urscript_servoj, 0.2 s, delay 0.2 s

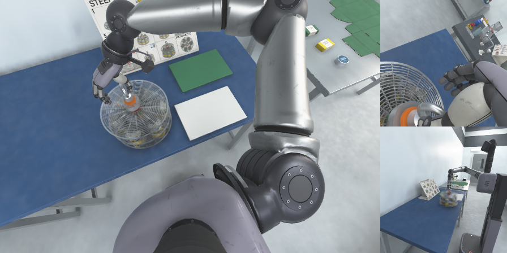R joints 111 32 74 100 -49 -54 -44, 434 56 244, 0 -1 -100, -14 99 -1, 52, tips 12 6 104, 18 71 105, 4 71 105, -11 72 103. Torso joints 846. Base. Head -24 67. Camera 104 -25 644, 36 -16 -92, -41 -91 0
servoj([1.9299, 0.5646, 1.2926, 1.7426, -0.8559, -0.9393, -0.7600])
rq_move(90)
set_thumb([0.012, 0.006, 0.104])
set_index([0.018, 0.071, 0.105])
set_middle([0.004, 0.071, 0.105])
set_ring([-0.011, 0.072, 0.103])
set_torso([0.846])
set_base([0.000, 0.000, 0.0000])
set_head([-0.4178, 1.1706])

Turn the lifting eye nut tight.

servoj([1.9195, 0.4627, 1.3043, 1.6844, -0.8432, -0.9328, -0.7629])
set_thumb([0.012, 0.008, 0.105])
set_middle([0.004, 0.072, 0.105])
set_ring([-0.010, 0.071, 0.103])
